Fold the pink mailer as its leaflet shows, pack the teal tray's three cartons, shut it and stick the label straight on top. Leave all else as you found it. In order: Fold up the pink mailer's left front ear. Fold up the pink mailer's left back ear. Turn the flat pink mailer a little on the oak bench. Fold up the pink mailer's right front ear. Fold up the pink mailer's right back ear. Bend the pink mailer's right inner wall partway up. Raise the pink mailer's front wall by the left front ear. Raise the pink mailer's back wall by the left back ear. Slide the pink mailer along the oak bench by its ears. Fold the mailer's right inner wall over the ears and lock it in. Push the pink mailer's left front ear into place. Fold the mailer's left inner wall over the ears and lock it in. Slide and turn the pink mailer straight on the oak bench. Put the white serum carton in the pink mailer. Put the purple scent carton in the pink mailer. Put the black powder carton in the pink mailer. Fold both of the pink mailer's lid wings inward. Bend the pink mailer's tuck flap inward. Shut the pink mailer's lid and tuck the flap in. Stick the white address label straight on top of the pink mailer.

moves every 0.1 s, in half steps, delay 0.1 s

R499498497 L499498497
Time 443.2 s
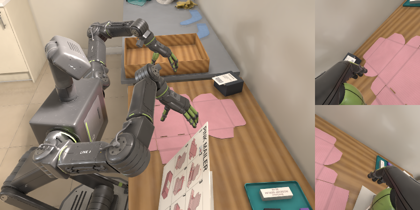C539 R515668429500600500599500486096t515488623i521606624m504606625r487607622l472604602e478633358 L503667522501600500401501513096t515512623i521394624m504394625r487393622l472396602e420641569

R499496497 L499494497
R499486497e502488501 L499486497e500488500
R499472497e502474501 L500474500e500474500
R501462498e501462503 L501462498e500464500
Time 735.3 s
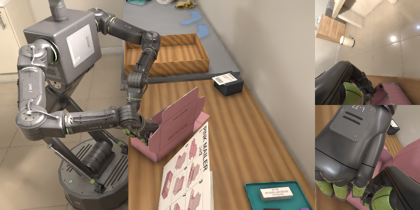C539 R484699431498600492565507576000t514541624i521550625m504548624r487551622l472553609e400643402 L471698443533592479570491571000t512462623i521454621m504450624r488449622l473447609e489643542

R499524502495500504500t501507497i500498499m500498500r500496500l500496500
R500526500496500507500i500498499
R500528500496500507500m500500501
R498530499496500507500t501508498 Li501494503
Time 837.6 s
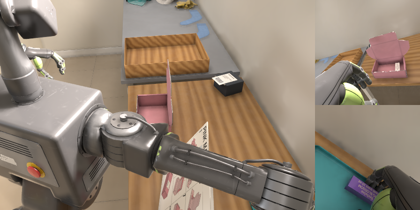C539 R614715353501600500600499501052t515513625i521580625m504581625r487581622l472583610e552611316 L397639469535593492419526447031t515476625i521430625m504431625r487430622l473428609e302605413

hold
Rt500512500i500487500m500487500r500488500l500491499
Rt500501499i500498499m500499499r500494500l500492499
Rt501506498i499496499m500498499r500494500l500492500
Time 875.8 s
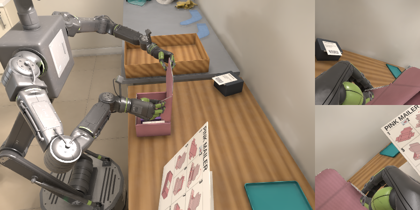C539 R499673459566535566571500429000t516541624i521556626m504555625r488549622l473551610e426652377 L508673532504534406400501497000t514459624i519447626m504447625r488448622l473450609e416646611

R510500476501466503500e480426461
R506500483501474503500t499516494i499485494m501494497e477464476
R501500491
hold
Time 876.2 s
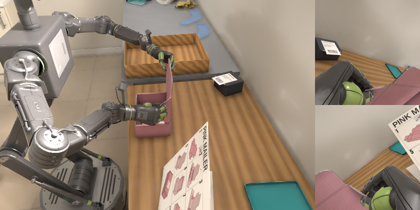C539 R501673455552535578583501444000t516540624i521554625m504553625r488550622l473551610e423635368 L508673531503534406400501497000t514459624i519447626m504446625r488447622l473450609e417646611

R499498502500498500500
hold
Ri499487495m501496498
Rt500508497i499494498m500498499r500499500
Rt500499500i499500500m499500500r500501500
Rt500498500i500502500m500502500r500502500l500503500
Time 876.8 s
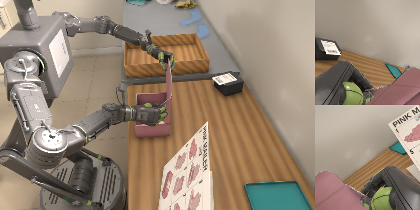C539 R500673454552535578583502444000t516539624i521555626m504553625r487550622l473551610e422635368 L508673531503534406400501497000t514459624i519447626m504446625r488447622l473450609e417646611

Rt500496500i500504500m500505500r500505500l500505500
Rt500489500i500512500m500512500r500514500l500516500
Rt500478500i500526499m500522500r500525500l500525500
Rt500478500i500525498r501520500l499522501
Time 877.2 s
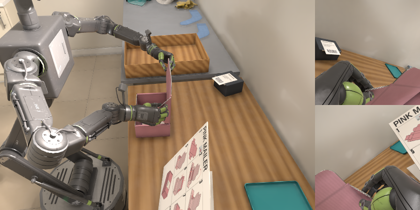C539 R500673455551535578583502445017t516531625i521564626m504562625r487560622l473562610e423635368 L508673530503534406400501497000t514459624i519447626m504446625r488447622l473450609e417646611

Ri500515499m500515500l500513500
Ri500503500r500509500l500508499
Rl500505499
Ri500498501
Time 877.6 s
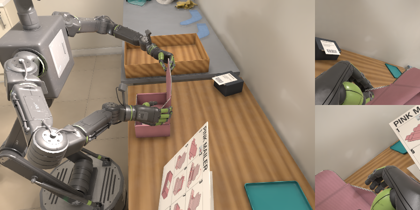C539 R500673455551535578583502445054t515512624i521583625m504581625r488579622l473582610e423635368 L508673530503534406400501497000t514459624i519447626m504446625r488447622l473450609e417646611

hold
hold
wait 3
R496502491502492504500
R492508479505482510500
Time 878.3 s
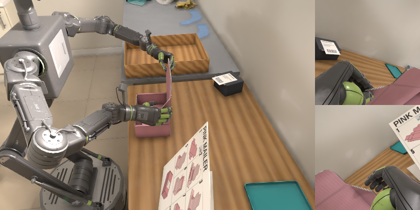C539 R500673455550535579584502445054t515512624i521581626m504581625r488582622l472583609e423635368 L508673530503534406400501498000t514459624i519447626m504446625r488447622l473450609e417646611

R493512470508476514500
R500510467507472511500e474472481
R509510468505470510500e484476488
R517510468504470509500e493490496
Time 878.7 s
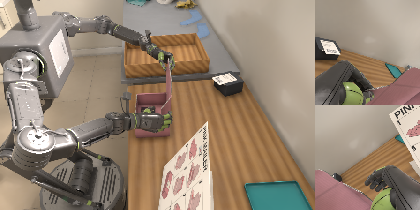C539 R500676449532535588592512462054t515512624i521581626m504581625r488582622l472583609e416631364 L508673530503534406400501497000t514459624i519447626m504446625r488447622l473450609e417646611

R528510478504470509500
R538512488502468508500
R545510500501470506500e532544525
R546508505501476503500
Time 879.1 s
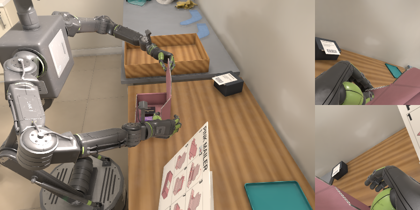C539 R506678445508534594597519485054t515512624i521581626m504581625r488582622l472583609e418632365 L508673530503534406400501497000t514459624i519447626m504446625r488447622l473450609e417646611

R530508505501486503500
R511500505500494500500t499502500
Rt499503500
Rt499504500
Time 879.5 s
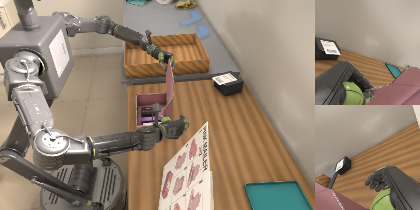C539 R511680446498534594598520495057t516509624i521581626m504581625r488582622l472583609e424638369 L508673530503534406400501497000t514459624i519447626m504446625r488447622l473450609e417646611

Rt499505500
R501500506
R513502517499498502500t499505500e516512515
R517504530501496503500e524516522
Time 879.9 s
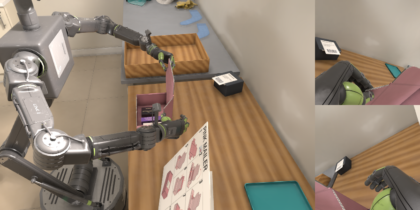C539 R512680446498534594598521495056t516510625i521581626m504581625r488582622l472583609e424638369 L508673530503534406400501497000t514459624i519447626m504446625r488448622l473450609e417646611

R498502537t498506500e514506511
R475500539
R469498542
R474496545
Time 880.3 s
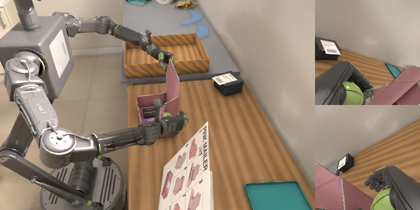C539 R511680454496533594598522497050t514516625i521581626m504581625r488582622l472583609e427640372 L508673530503534406400501497000t514459624i519447626m504447625r488448622l473450609e417646611

R485498547t501499500
R493498541t501497500
R496498526499500502500t502497500
Rm501500501
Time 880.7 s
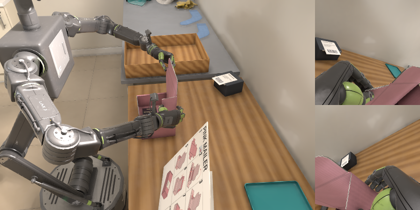C539 R509680462497534594598522495051t513515624i521582626m503581624r488582622l472583609e429637373 L508673531503534406400501497000t514459624i519447626m504447625r488448622l473450609e417646611

R495496508500498500500t502498500
Rt503498500m501499501
R504496505501496498500t502505500i500495500m500495500l500496500
R521498516501488498500t501505500
